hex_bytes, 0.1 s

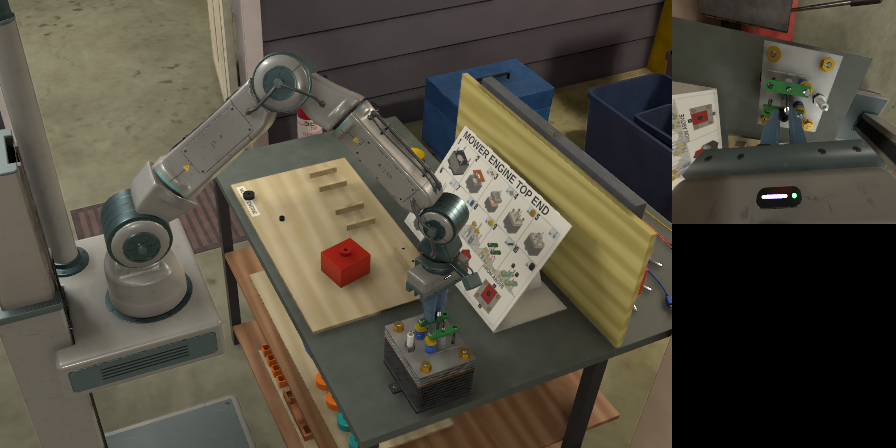R 183 1055 1060, 0 100 0, -78 0 -62, 12. Base. Camera 1926, 0 62 78, 100 0 0

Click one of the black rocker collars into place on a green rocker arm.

800800800800800800FF4800800800
